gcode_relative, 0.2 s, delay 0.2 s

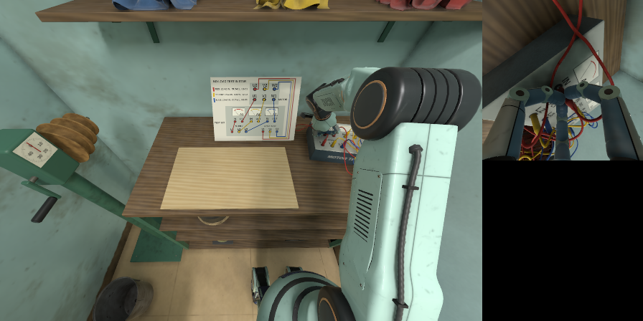R 607 -193 998, 23 -50 -84, 31 -78 55, 4, tips 0 -5 128, 12 5 134, -12 6 134. Base. Camera 46 210 1521, 60 -1 -80, -1 -100 0

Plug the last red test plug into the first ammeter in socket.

G91 G1 X-0.3 Y0.0 Z-0.7 A0.0 B0.0 C0.0 S0.0
M100 (thumb) 0.0 -2.0 0.8
M100 (index) 3.2 1.6 2.1
M100 (middle) -3.4 1.9 1.9
